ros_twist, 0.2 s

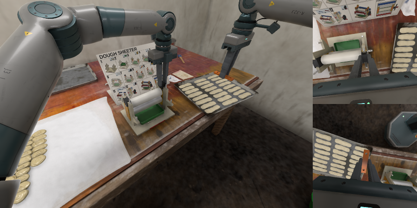R 647 -310 239, 0 0 -100, -61 80 0, 19. L 681 -31 174, 0 -1 -100, 58 -81 1, 20. Base. Head 0 42. Camera 140 -2 516, 74 0 -67, 0 -100 0

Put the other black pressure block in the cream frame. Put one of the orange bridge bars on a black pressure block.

right_twist: {linear: {x: 0.000, y: 0.000, z: 0.000}, angular: {x: 0.00, y: 0.00, z: 0.00}}
right_gripper: {position: 0.000}
left_twist: {linear: {x: 0.001, y: -0.002, z: -0.051}, angular: {x: 0.00, y: 0.00, z: 0.00}}
left_gripper: {position: 0.000}
cmd_vel: {linear: {x: 0.000, y: 0.000}, angular: {z: 0.00}}
head: {pan: 0.00, tilt: 0.00}
